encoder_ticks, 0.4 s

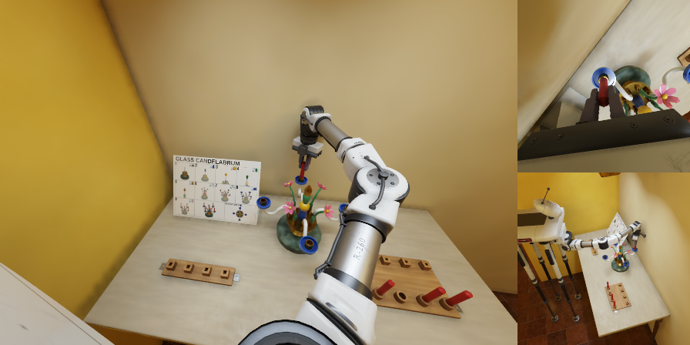R joints 22 101 -92 57 -79 96 -124, 890 77 1041, -2 -2 -100, -36 -93 2, 17. Torso joints 680. Base. Camera 250 32 1484, 73 29 -62, 37 -93 0
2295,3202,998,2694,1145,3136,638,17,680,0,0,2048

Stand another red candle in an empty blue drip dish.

2296,3202,998,2695,1146,3136,638,36,680,0,0,2048
